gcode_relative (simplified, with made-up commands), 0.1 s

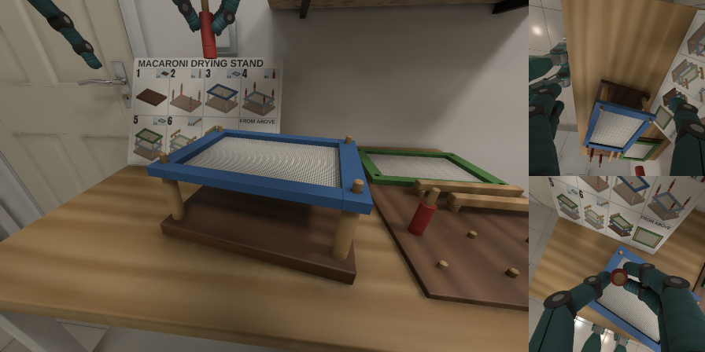R 534 135 302, 35 17 -92, 44 -90 0, 12, tips 0 -15 145, 12 15 147, -12 15 146. L 455 324 254, 2 -23 -97, 100 10 0, 126, tips 0 75 145, 12 -74 147, -12 -74 147. Base. Head 7 29. Camera 198 11 241, 87 10 -48, 12 -99 0

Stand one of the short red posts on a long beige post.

T1 G91 G1 X6.4 Y3.0 Z-21.7 A0.0 B0.0 C0.0 S0.0
